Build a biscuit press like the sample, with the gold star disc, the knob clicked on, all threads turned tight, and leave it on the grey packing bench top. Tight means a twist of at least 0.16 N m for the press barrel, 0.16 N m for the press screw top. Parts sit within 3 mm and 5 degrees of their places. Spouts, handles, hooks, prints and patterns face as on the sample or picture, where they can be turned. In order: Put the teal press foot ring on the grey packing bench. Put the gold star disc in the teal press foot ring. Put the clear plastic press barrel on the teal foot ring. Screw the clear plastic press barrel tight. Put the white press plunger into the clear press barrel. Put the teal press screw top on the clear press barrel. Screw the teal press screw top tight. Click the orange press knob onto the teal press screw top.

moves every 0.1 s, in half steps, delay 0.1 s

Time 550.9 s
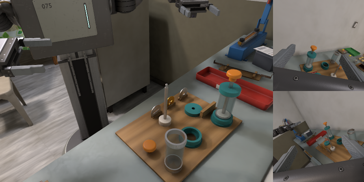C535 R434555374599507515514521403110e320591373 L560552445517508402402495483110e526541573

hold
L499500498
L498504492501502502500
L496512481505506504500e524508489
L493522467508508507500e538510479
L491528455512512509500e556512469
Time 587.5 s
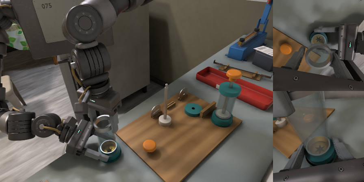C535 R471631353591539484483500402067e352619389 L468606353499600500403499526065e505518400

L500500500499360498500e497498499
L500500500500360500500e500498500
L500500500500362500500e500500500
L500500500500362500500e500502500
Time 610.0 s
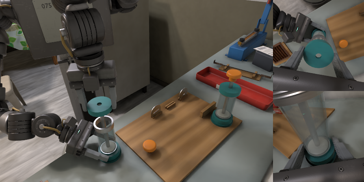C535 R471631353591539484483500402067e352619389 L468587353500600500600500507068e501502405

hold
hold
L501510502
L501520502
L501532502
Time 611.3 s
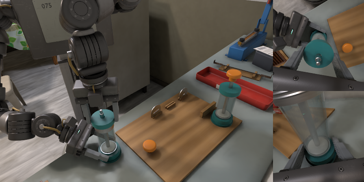C535 R471631353591539484483500402067e352619389 L468600353500600500600500507068e503511401

R500500500500500500504
hold
hold
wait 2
L500500500500550500500e488484502
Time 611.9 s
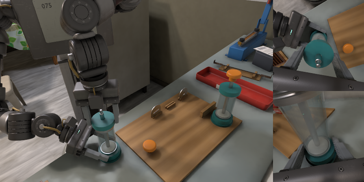C535 R471631353591539484483500402067e352619389 L468601353500600499600500507068e503511401

L500500500500600500500
L498500501500634500500
L498500501500636500500e480468509
L500500500500638500500
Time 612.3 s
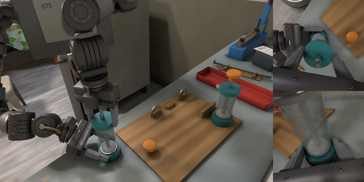C535 R471631353591539484483500402067e352619389 L468601353500600500586500448068e500506403

L501500502500638500500e487480505
L501500502500640500500e498496501
L500500500500638500500e502502499
L500500500500640500500e498500501
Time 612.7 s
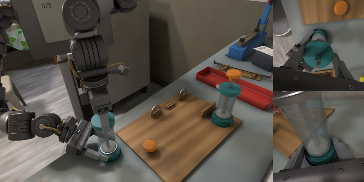C535 R471631353591539484483500402067e352619389 L468601353500600500513500401068e499504403

L500500500500638500500e498498501
L500500500500640500500e500500500
L500500500500640500500e502502499
L500500500500638500500e502504499
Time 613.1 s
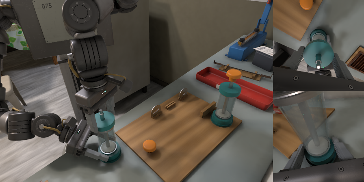C535 R471631353591539484483500402067e352619389 L468601353500600500431500428068e498504403

L501500502500638500500e498498501
L501500502500640500500e498498501
L500500500500640500500e500500500
L500500500500638500500e500502500
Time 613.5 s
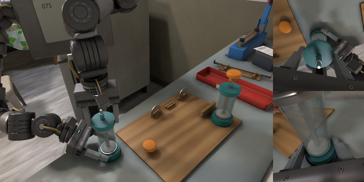C535 R471631353591539484483500402067e352619389 L468601353500600500400500509068e498504403

L500500500500638500500e500500500
L500500500500638500500e498498501
L500500500500638500500e500500500
L500500500500638500500e502502499
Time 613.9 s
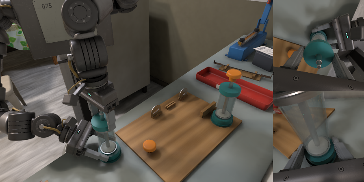C535 R471631353591539484483500402067e352619388 L469601353500600500445500583068e498504403

L498500501500640500500e500500500
L498500501500640500500e498498501
L498500501500632500510
L500500500500592500508
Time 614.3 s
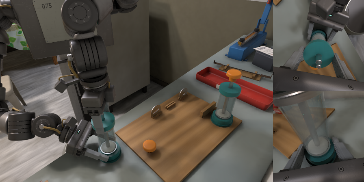C535 R471631353591539484483500402067e352619389 L468601353501600500540500591068e497503403

hold
hold
L501500502500492500500
L501500502500450500500
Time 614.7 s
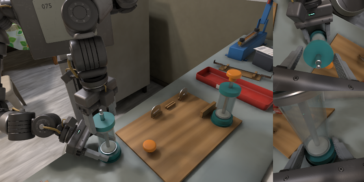C535 R471631353591539484483500402067e352619388 L468601353500600500557500582076e497502404

L501500502500402500500
L500498500500372500500
L500500500500362500500
L500500500500360500500
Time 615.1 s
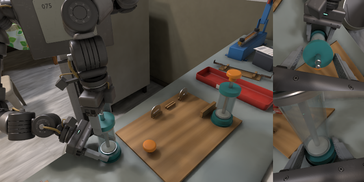C535 R471631353591539484483500402067e352619388 L468601353501600500499500600076e500507402

L500500500500360500500
L500500500500360500500
L500500500500362500500e515528494
L500500500500362500500e508514498
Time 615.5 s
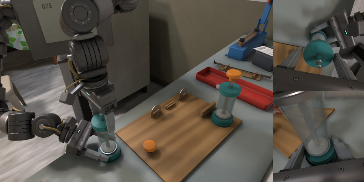C535 R471631353591539484483500402067e352619388 L469601353500600500421500561076e503513401

L498500501500362500500e504504500
L498500501500364500500e503500501
L498500501500362500500e503500501
L500500500500362500500e501496502
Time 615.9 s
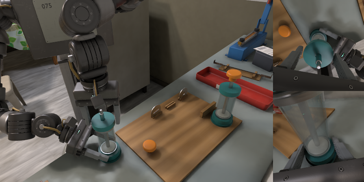C535 R471631353591539484483500402067e352619389 L468601353500600500403500477076e504514401

L500500500500360500500e502504499
L500498500500360500500e500500500
L500500500500362500500e501498502
L503498501500362500500e500498500
